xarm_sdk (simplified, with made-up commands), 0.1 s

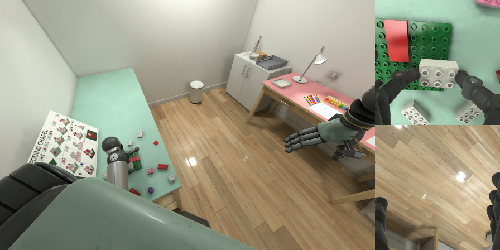R 491 -318 399, 0 0 -100, 0 100 0, 126, tips 0 -75 145, 23 74 147, 0 74 147, -23 74 147. L 300 466 63, -1 -2 -100, -69 -72 2, 41, tips 0 31 144, 23 -79 145, 0 -28 146, -23 -79 145. Base. Head 20 49. Camera 127 26 799, 62 22 -75, 34 -94 0
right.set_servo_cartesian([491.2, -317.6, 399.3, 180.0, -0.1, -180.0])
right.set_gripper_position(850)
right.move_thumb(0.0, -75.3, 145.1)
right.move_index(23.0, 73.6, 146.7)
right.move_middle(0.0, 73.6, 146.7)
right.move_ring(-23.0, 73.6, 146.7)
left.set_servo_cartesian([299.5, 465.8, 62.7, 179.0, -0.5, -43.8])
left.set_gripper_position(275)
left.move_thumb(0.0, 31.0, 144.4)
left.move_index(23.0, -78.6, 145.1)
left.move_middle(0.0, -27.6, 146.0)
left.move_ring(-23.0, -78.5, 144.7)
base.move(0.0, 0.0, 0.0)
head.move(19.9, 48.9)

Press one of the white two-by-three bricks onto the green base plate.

right.set_servo_cartesian([491.2, -317.3, 399.4, 180.0, 0.0, -180.0])
left.set_servo_cartesian([298.9, 505.6, 47.1, 179.7, -0.2, -43.3])
left.set_gripper_position(177)
left.move_thumb(0.0, 5.5, 135.6)
left.move_index(23.0, -78.2, 145.2)
left.move_middle(0.0, 10.6, 129.0)
left.move_ring(-23.0, -78.6, 144.6)
base.move(-0.2, 0.0, 0.0)
